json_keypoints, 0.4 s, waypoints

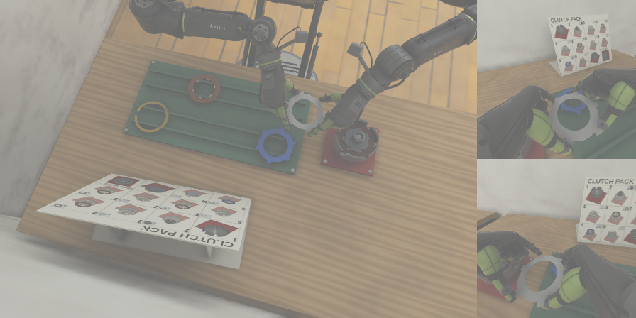R 467 110 99, 5 58 -81, 100 -7 1, 61, tips 13 -4 125, 14 99 126, 6 44 73, -10 40 63, -21 39 57. L 469 176 97, -4 -56 -83, -100 8 -1, 67, tips 13 9 123, 14 -100 125, 6 -45 66, -10 -42 59, -22 -41 54. Base. Camera 873 87 881, -29 -11 -95, -25 97 -3
{"right": {"points": [461.8, 40.2, 196.1, 427.1, 113.1, 98.6, 507.5, 107.4, 99.1], "thumb": [13.2, -4.2, 124.8], "index": [14.4, 98.7, 125.7], "middle": [6.0, 44.0, 73.0], "ring": [-9.8, 40.1, 63.4], "little": [-21.3, 39.0, 57.4]}, "left": {"points": [473.9, 243.8, 196.5, 425.9, 179.9, 97.0, 512.3, 173.0, 97.6], "thumb": [12.8, 9.3, 123.5], "index": [13.9, -100.0, 125.2], "middle": [6.3, -44.5, 66.3], "ring": [-9.9, -42.1, 58.9], "little": [-21.6, -40.5, 53.9]}, "base": [0.0, 0.0, 0.000]}

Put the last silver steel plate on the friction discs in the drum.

{"right": {"points": [476.9, 130.7, 197.3, 447.4, 202.4, 99.9, 513.6, 200.2, 100.8], "thumb": [16.4, -1.1, 125.9], "index": [15.3, 94.3, 127.1], "middle": [6.0, 44.0, 67.9], "ring": [-9.8, 41.1, 60.7], "little": [-21.3, 40.0, 55.0]}, "left": {"points": [482.5, 331.0, 198.1, 444.9, 264.7, 98.6, 516.7, 261.8, 99.4], "thumb": [18.9, -0.9, 125.9], "index": [14.5, -95.3, 126.5], "middle": [6.3, -44.5, 66.2], "ring": [-10.0, -41.8, 59.1], "little": [-21.3, -40.5, 53.9]}}
